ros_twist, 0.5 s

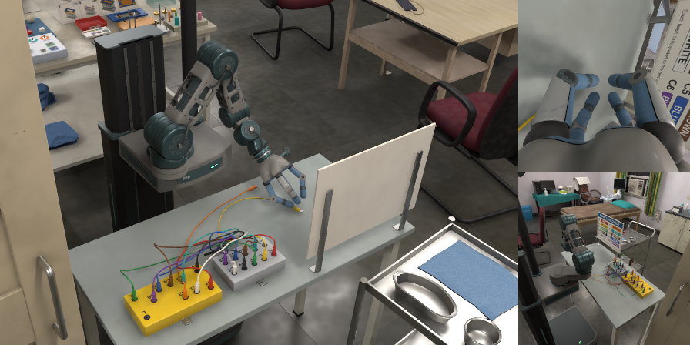R 448 219 48, 74 21 -64, 63 -56 54, 29, tips 0 -24 157, 24 0 157, 0 24 157, -24 0 158. Base. Camera 1520 -892 1289, -60 53 -60, 63 77 5

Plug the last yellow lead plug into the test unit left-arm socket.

twist: {linear: {x: 0.008, y: 0.005, z: -0.040}, angular: {x: 0.00, y: 0.00, z: 0.00}}
gripper: {position: 0.027}
thumb: {thumb_x: 0.000, thumb_y: 0.005, thumb_z: 0.000}
index: {index_x: -0.004, index_y: 0.000, index_z: 0.000}
middle: {middle_x: 0.000, middle_y: -0.005, middle_z: 0.000}
ring: {ring_x: 0.004, ring_y: 0.000, ring_z: 0.000}
cmd_vel: {linear: {x: 0.000, y: 0.000}, angular: {z: 0.000}}
